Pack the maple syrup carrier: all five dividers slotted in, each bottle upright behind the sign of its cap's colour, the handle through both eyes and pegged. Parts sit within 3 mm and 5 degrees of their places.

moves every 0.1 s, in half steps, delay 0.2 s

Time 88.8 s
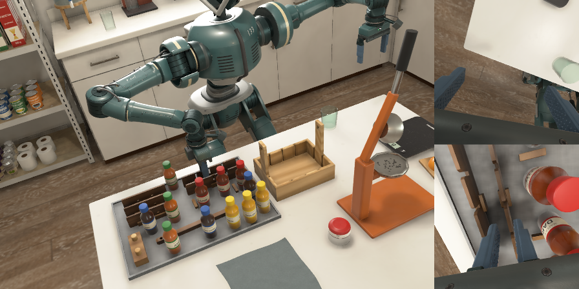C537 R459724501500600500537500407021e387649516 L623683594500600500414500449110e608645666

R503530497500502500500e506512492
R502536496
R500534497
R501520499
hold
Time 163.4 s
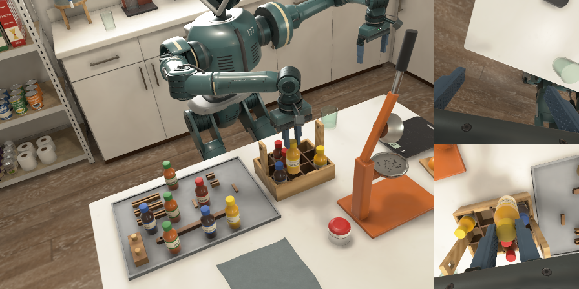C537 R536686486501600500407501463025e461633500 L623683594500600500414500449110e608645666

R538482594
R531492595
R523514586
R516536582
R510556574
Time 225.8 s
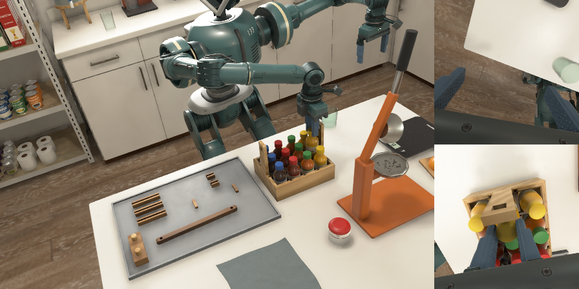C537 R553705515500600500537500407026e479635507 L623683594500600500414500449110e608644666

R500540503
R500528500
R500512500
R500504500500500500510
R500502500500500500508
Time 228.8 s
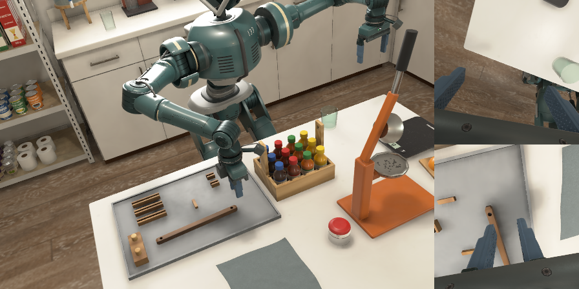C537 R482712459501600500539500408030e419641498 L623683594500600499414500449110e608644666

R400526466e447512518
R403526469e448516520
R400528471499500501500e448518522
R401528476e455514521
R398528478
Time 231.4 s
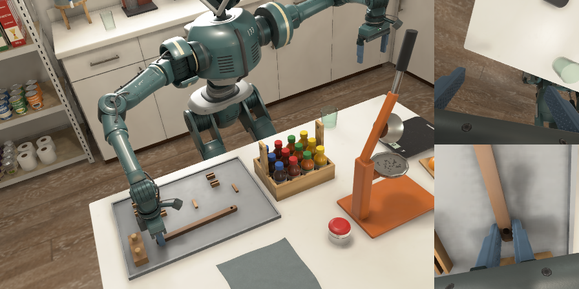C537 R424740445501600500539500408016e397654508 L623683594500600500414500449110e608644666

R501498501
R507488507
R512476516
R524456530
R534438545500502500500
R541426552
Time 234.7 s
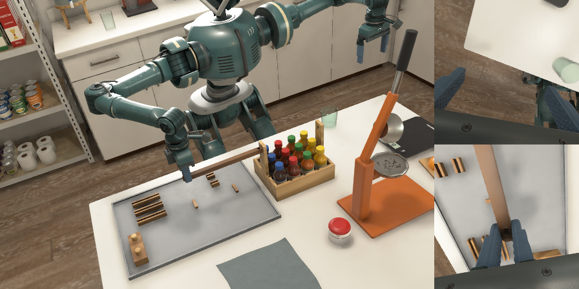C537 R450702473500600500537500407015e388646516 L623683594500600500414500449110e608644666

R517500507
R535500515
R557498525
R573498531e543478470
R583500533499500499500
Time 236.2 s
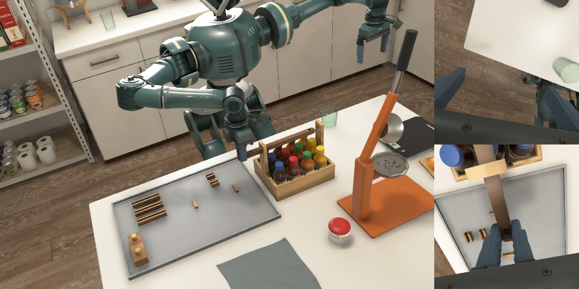C537 R494702491500600500537500407015e420637499 L623683594500600500414500449110e608644666

hold
R500498500
R503498500
R505498503
R508500503500502500500
R510500505
R510500505500500500500
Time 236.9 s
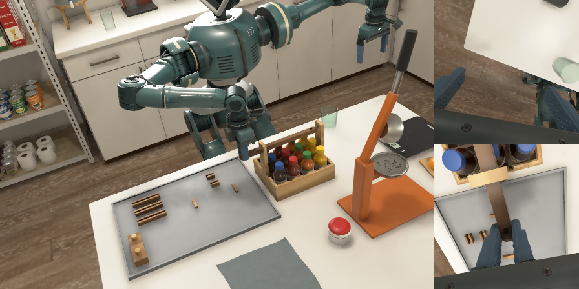C537 R495702492500600500537500407015e421637499 L623683594500600500414500449110e608644666

R510500505
R508500503
R508500503
R508500503
R508500503
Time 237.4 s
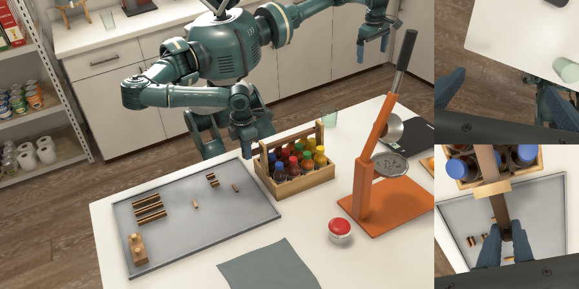C537 R498702493500600500537500407015e423637498 L623683594500600500414500449110e608644666

R505500503
R504500502
hold
hold
hold
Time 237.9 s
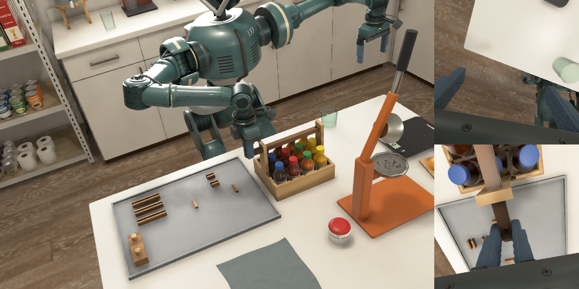C537 R499702493500600500537500407015e425636498 L623683594500600500414500449110e608644666

R514498506
R529498512
R535500515
R528500513500500500500
R517500507
R506500500500500500511
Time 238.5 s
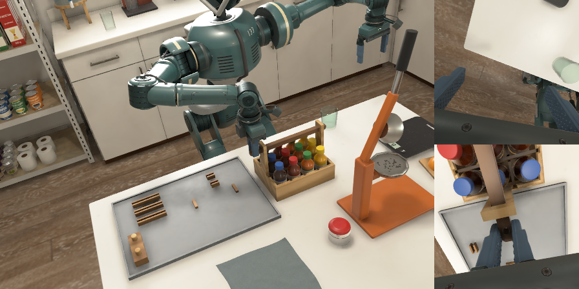C537 R505702496499600500537500407015e431636497 L623683594500600500414500449110e608644666

R500500500
hold
hold
R500498500
R500482500
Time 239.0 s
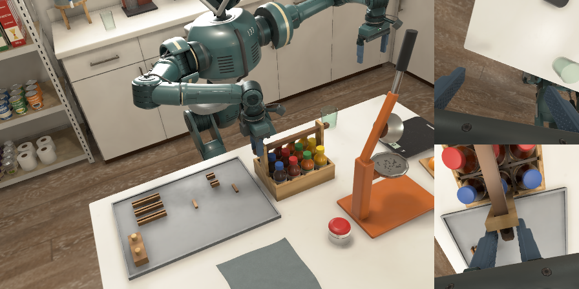C537 R506702496499600500537500407026e432636497 L623683594500600500414500449110e608644666

R499464499
R488440495e487472509
R472424490500500500505e469466514
R450432480
R429458472
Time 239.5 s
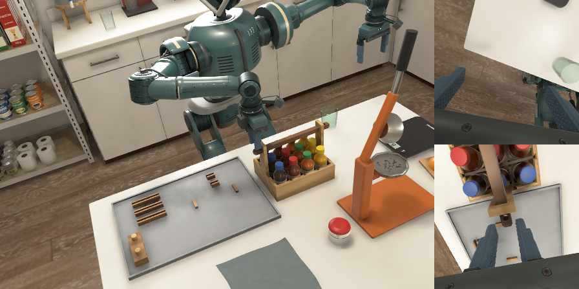C537 R503690495500600500537500407031e428631499 L623683594500600500414500449110e608644666

R413490465
R407516462
R402532459
R402536459e422532529
R400536460e430530533
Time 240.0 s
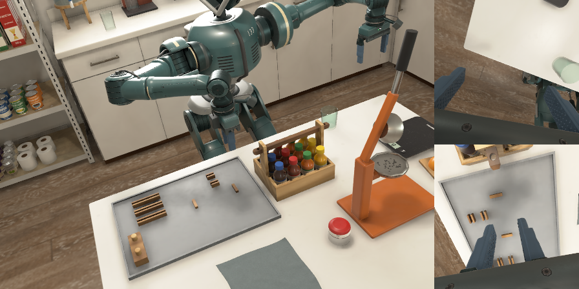C537 R477689485500600500537500407031e407636504 L623683594500600500414500449110e608644666

R402536459e431532537
R403536457
R402536453
R404536455
R404536455501500501500
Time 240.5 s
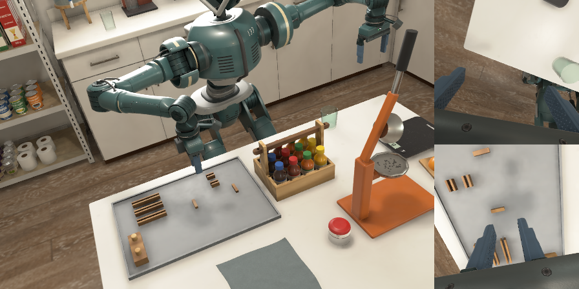C537 R450699473500600500537500407031e389645515 L623683594500600499414499449110e608644666

R405536453
R405536450
R407534449
R407534446
R410536444
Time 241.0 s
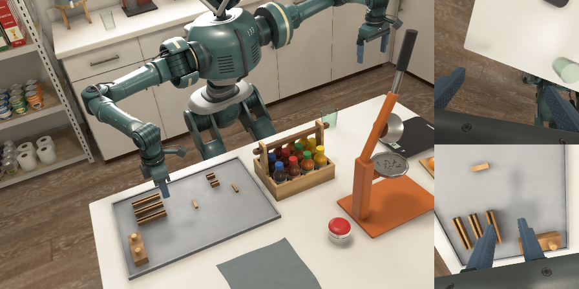C537 R427708462500600501537501407031e382651522 L623683594500600500414500449110e608644666

R414538443
R427546445e524494479
R445554450
R465548464
R481542482
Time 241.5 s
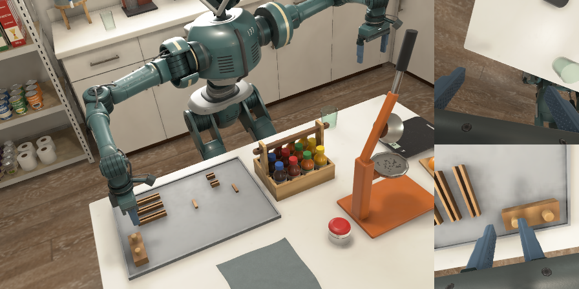C537 R406719447500600500537500407031e385651518 L623683594500600500414500449110e608644666

R496522493
hold
hold
hold
R500514500
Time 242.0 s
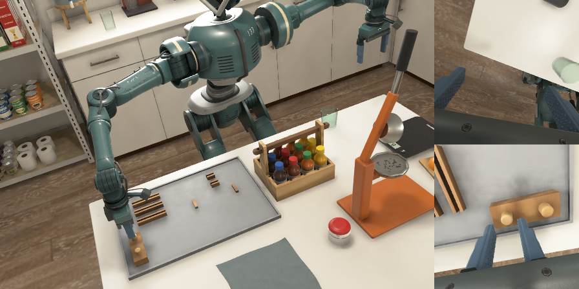C537 R404725445500600500537500407031e387651516 L623683594500600500414500449110e608644666

R499530499
R499538499
R500534500
R500520500
R500506500
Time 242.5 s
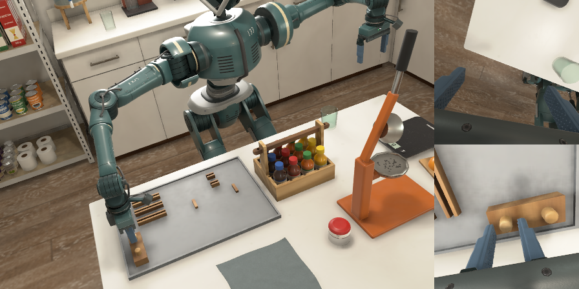C537 R403732444500600500537500407031e389653514 L623683594500600500414500449110e608644666

hold
R500500500500498500469
hold
hold
hold
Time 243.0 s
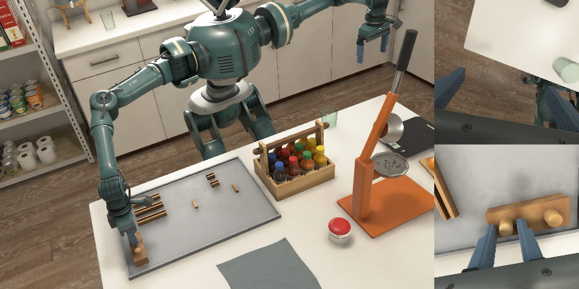C537 R403733444500600500537500407020e389653514 L623683594500600500414500449110e608644666

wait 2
R500498500
R500482500
R501462501
R507436507
R516418515
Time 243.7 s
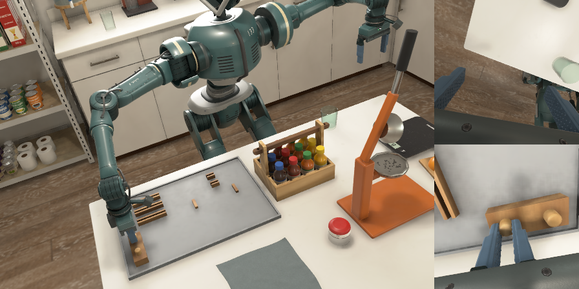C537 R404730444500600500538500407016e388652515 L623683594500600500414500449110e608644666

R536424532
R557438549501502499500
R573452558
R584460559
R590462556500500500500
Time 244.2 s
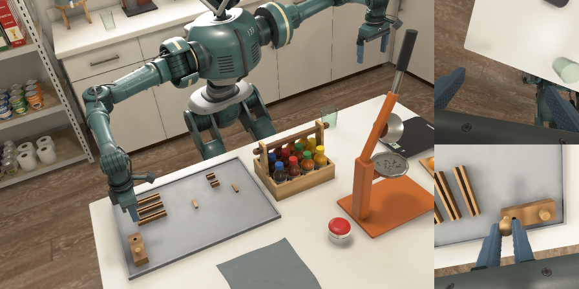C537 R413712453501600500537500407016e382651522 L623683594500600500414500449110e608644666

R594462555
R596462554
R597462553e524474479
R598462550
R598462547
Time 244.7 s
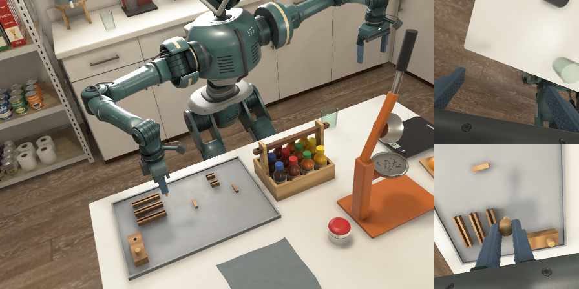C537 R438701467500600500537500407016e384648519 L623683594500600500414500449110e608644666

R598464547
R598462544
R599460543
R598462544
R599462543e571458469
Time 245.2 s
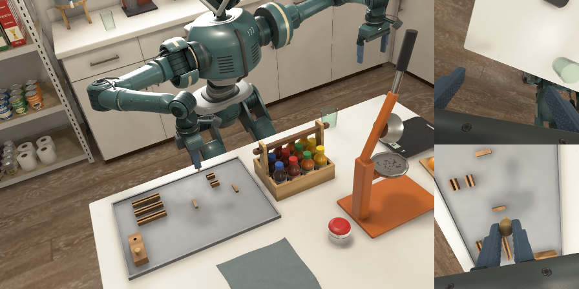C537 R464691480499600500537500407016e397639509 L623683594500600500414500449110e608644666

R599464543e580456472
R600468540e584460477
R595480538e585470481
R587508535e579484483
R575534530
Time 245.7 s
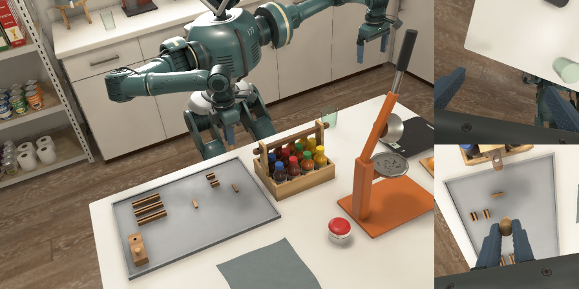C537 R493681492499600500537500407016e419629502 L623683594500600500414500449110e608644666

R548544518
R528538510
R512522505
hold
hold
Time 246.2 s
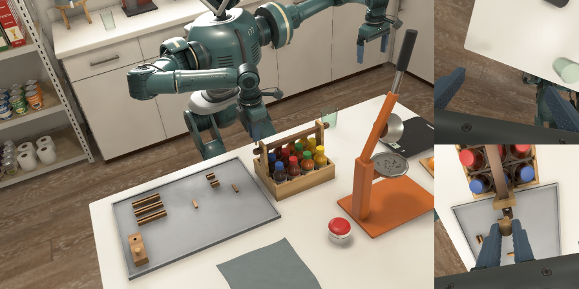C537 R506690497500600500537500407016e431630499 L623683594500600500414500449110e608644666

hold
hold
R500510497
R500520497
R500526497
R499526499
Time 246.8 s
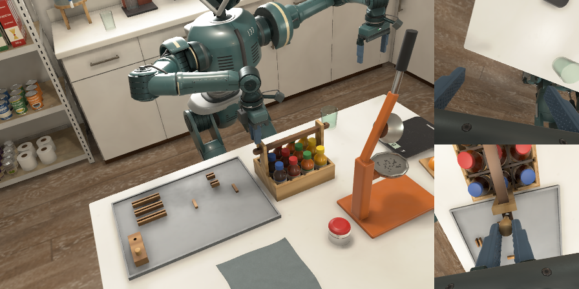C537 R506692496500600500537500407016e431631498 L623683594500600500414500449110e608644666

R500528500
R500532500
R499532501
R499530501
hold
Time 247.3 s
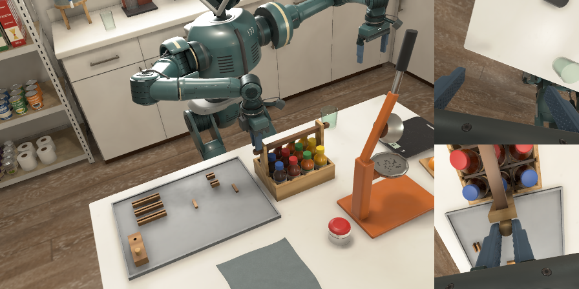C537 R506698496500600500537500407016e431634497 L623683594500600500414500449110e608644666

hold
R497520500
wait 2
R500510500
R500502500500500500510
R500500500
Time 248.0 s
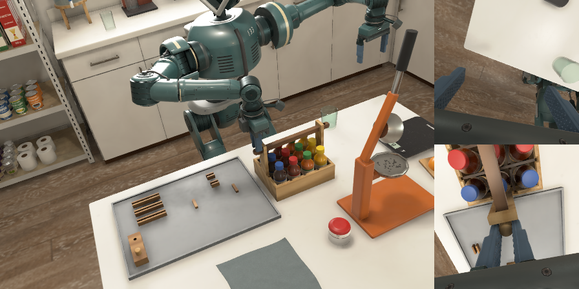C537 R506698496500600500537500407016e431634497 L623683594500600499414500449110e608644666

hold
hold
R500496500
R500484500
R499466499e500480506
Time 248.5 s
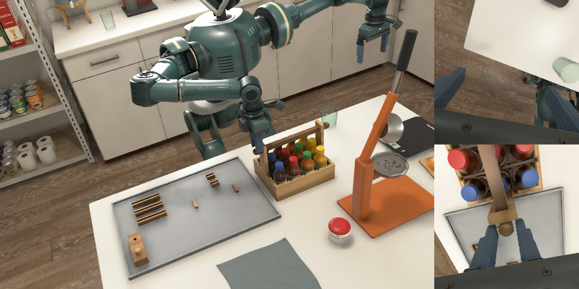C537 R506698496500600500537500407026e431634497 L623683594500600500414500449110e608644666

R493442495e492470509
R482428489
R462432478
R442450468500500500505
R427480460
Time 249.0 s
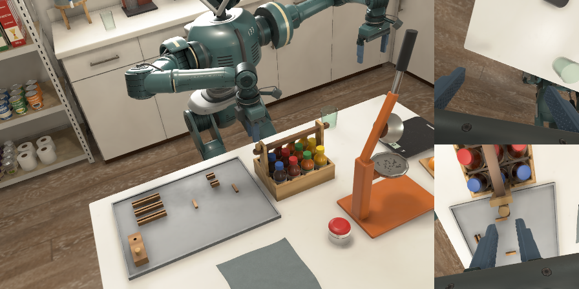C537 R500682493501600500537499407026e426628500 L623683594500600500414500449110e608644666

R419506454
R414528451
R414536451500500503500e434528519
R412540449e441528521
R414538448e445528522
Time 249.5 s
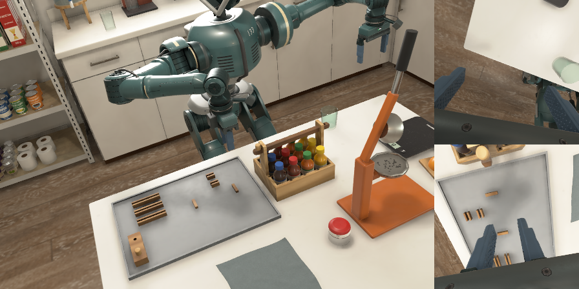C537 R480685482501600500537499407031e408634504 L623683594500600500414500449110e608644666

R414538448
R414538448500500500500
R414540448
R414538445
R415538444
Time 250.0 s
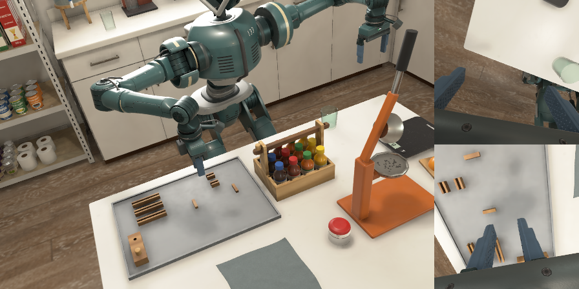C537 R456695468501600500537500407031e394643511 L623683594500600499414500449110e608644666

R418538444
R417538443
R420536443
R421538442e503502497
R423538437
